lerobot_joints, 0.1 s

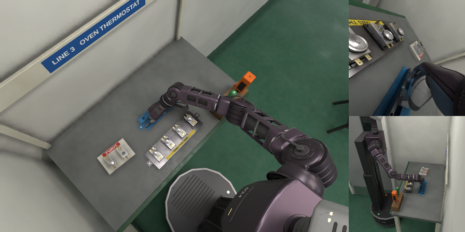R joints 35 25 -43 58 78 -56 -89, 529 -128 845, 22 -2 -97, 6 100 0, 10, tips 15 23 91, 15 55 92, 6 36 62, -8 34 55, -18 33 50. Torso joints 816. Base. Camera 301 105 1824, 16 -28 -95, -76 -65 6
{"j1.pos": 35.1, "j2.pos": 25.4, "j3.pos": -42.7, "j4.pos": 58.0, "j5.pos": 78.2, "j6.pos": -56.4, "j7.pos": -88.7, "grip.pos": 12, "thumb_x.pos": 14.5, "thumb_y.pos": 23.4, "thumb_z.pos": 90.7, "index_x.pos": 14.7, "index_y.pos": 55.4, "index_z.pos": 91.6, "middle_x.pos": 5.6, "middle_y.pos": 36.4, "middle_z.pos": 62.1, "ring_x.pos": -8.0, "ring_y.pos": 34.1, "ring_z.pos": 55.4, "little_x.pos": -18.0, "little_y.pos": 32.9, "little_z.pos": 49.8, "t1.pos": 816.4, "forward.pos": 0.0, "left.pos": 0.0, "turn_left.pos": 0.0}

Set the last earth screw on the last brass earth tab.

{"j1.pos": 35.2, "j2.pos": 24.9, "j3.pos": -42.5, "j4.pos": 56.7, "j5.pos": 78.5, "j6.pos": -56.1, "j7.pos": -89.7, "grip.pos": 13, "thumb_x.pos": 15.0, "thumb_y.pos": 23.5, "thumb_z.pos": 90.7, "index_x.pos": 13.8, "index_y.pos": 55.8, "index_z.pos": 91.7, "middle_x.pos": 5.6, "middle_y.pos": 36.4, "middle_z.pos": 61.5, "ring_x.pos": -8.0, "ring_y.pos": 34.2, "ring_z.pos": 54.9, "little_x.pos": -18.1, "little_y.pos": 33.0, "little_z.pos": 49.4, "t1.pos": 816.4, "forward.pos": -0.2, "left.pos": 0.0, "turn_left.pos": 0.0}
